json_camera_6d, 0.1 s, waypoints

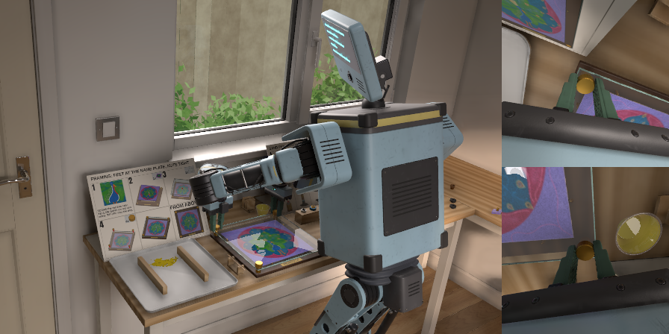R 103 182 2205, -8 92 39, -66 -33 67, 25. L -130 227 2052, -7 92 38, 73 -21 65, 25. Base. Camera 1051, 8 -92 -38
{"right": {"position": [0.103, 0.182, 2.205], "rotation": [-0.745, 0.205, -0.635, -0.663, -0.335, 0.670], "gripper": 0.025}, "left": {"position": [-0.130, 0.227, 2.052], "rotation": [-0.683, -0.327, 0.653, 0.727, -0.213, 0.653], "gripper": 0.025}, "base": [0.000, 0.000, 0.000]}

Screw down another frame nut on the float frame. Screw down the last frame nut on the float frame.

{"right": {"position": [0.104, 0.184, 2.205], "rotation": [-0.956, 0.044, -0.289, -0.282, -0.390, 0.877], "gripper": 0.000}, "left": {"position": [-0.131, 0.226, 2.052], "rotation": [-0.309, -0.386, 0.869, 0.948, -0.053, 0.313], "gripper": 0.000}, "base": [0.000, 0.000, 0.000]}
